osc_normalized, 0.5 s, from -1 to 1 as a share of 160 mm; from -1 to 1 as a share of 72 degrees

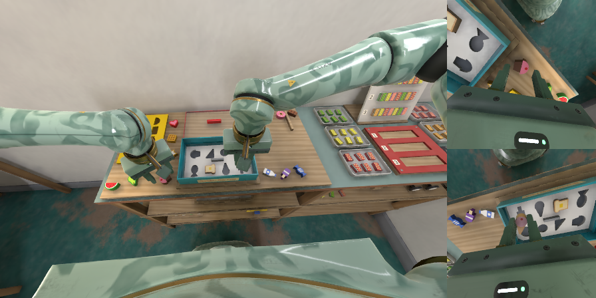R 374 -77 101, 0 -1 -100, 3 100 -1, 23. L 365 173 60, 0 0 -100, -52 85 0, 47. Base. Camera 159 -5 488, 56 -4 -83, -7 -100 0

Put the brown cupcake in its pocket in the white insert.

[0.024, 0.242, -0.248, 0.003, -0.004, 0.226, 0.67, 0.000, 0.000, 0.000, 0.000, 0.000, 0.000, 0.14, 0.000, 0.000, 0.000]
